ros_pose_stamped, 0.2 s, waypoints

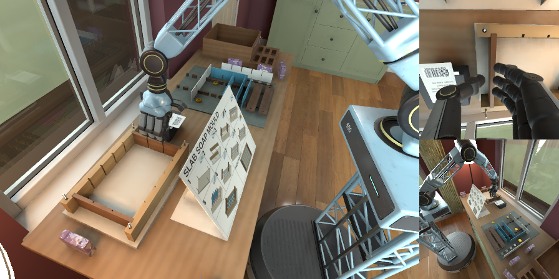R 773 -99 115, 3 9 -100, 30 95 10, 16, tips 0 -21 176, 30 18 178, 0 18 178, -30 18 178. Base. Camera 549 500 726, 4 -70 -72, -99 -12 6
pose: {position: {x: 0.7733, y: -0.0986, z: 0.1147}, orientation: {x: 0.150, y: 0.987, z: 0.049, w: 0.009}}
gripper: {position: 0.0156}
thumb: {thumb_x: 0.0000, thumb_y: -0.0207, thumb_z: 0.1755}
index: {index_x: 0.0303, index_y: 0.0178, index_z: 0.1779}
middle: {middle_x: 0.0000, middle_y: 0.0182, middle_z: 0.1781}
ring: {ring_x: -0.0303, ring_y: 0.0184, ring_z: 0.1777}
base: {forward: 0.0000, left: 0.0000, turn_left: 0.000}

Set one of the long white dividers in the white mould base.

pose: {position: {x: 0.7644, y: -0.1443, z: 0.1246}, orientation: {x: 0.201, y: 0.978, z: 0.049, w: 0.011}}
gripper: {position: 0.0174}
thumb: {thumb_x: 0.0000, thumb_y: -0.0211, thumb_z: 0.1755}
index: {index_x: 0.0303, index_y: 0.0188, index_z: 0.1778}
middle: {middle_x: 0.0000, middle_y: 0.0192, middle_z: 0.1781}
ring: {ring_x: -0.0303, ring_y: 0.0188, ring_z: 0.1776}
